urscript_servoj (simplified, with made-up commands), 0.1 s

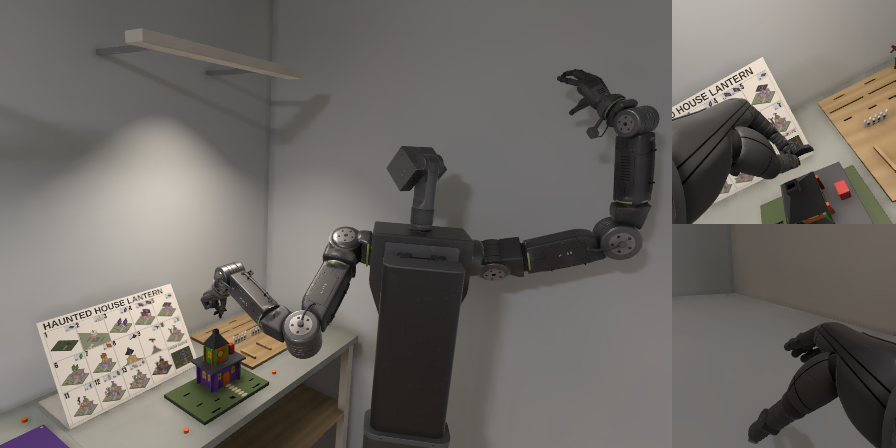R joints 38 109 59 85 128 -60 -16, 126 -361 960, 96 28 -6, -8 45 89, 81, tips 13 -10 103, 18 89 104, 3 90 105, -11 90 102, -24 88 86. L joints -56 8 88 122 68 -66 17, 61 597 252, 29 -6 -96, -40 -91 -6, 0, tips 13 -33 105, 14 -46 106, 5 -37 56, -8 -35 50, -18 -34 45. Torso joints 855. Base. Camera -1123 108 818, 97 11 -21, 12 -99 6
right: servoj([0.6649, 1.8998, 1.0213, 1.4863, 2.2313, -1.0480, -0.2875])
right: rq_move(0)
right: set_thumb([0.013, -0.010, 0.103])
right: set_index([0.018, 0.089, 0.104])
right: set_middle([0.003, 0.090, 0.105])
right: set_ring([-0.011, 0.090, 0.102])
right: set_little([-0.024, 0.088, 0.086])
left: servoj([-0.9829, 0.1420, 1.5359, 2.1218, 1.1825, -1.1577, 0.2933])
left: rq_move(255)
left: set_thumb([0.013, -0.033, 0.105])
left: set_index([0.014, -0.046, 0.106])
left: set_middle([0.005, -0.037, 0.056])
left: set_ring([-0.008, -0.035, 0.050])
left: set_little([-0.018, -0.034, 0.045])
set_torso([0.855])
set_base([0.000, 0.000, 0.0000])

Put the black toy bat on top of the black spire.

right: servoj([0.6633, 1.9013, 1.0212, 1.4847, 2.2326, -1.0473, -0.2887])
left: servoj([-0.9526, 0.1131, 1.5765, 2.0618, 1.2220, -1.1752, 0.1827])
left: set_thumb([0.014, -0.040, 0.102])
left: set_index([0.015, -0.039, 0.104])
left: set_middle([0.005, -0.037, 0.057])
set_base([0.000, 0.000, 0.0001])
